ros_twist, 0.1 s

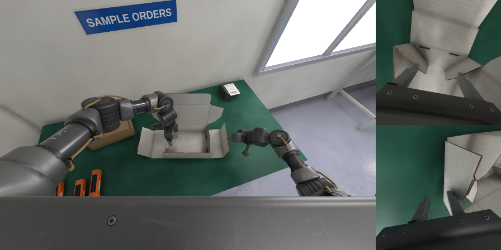R 519 -256 67, 39 40 -83, -17 92 37, 42. L 521 97 90, 0 0 -100, 100 0 0, 95. Base. Head 0 57. Camera 118 -1 840, 54 0 -84, 0 -100 0

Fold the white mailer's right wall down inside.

right_twist: {linear: {x: 0.011, y: 0.114, z: 0.091}, angular: {x: 0.05, y: -0.01, z: 0.04}}
right_gripper: {position: 0.080}
left_twist: {linear: {x: 0.000, y: 0.000, z: 0.000}, angular: {x: 0.00, y: 0.00, z: 0.00}}
left_gripper: {position: 0.094}
cmd_vel: {linear: {x: 0.000, y: 0.000}, angular: {z: 0.00}}
head: {pan: 0.00, tilt: 0.00}
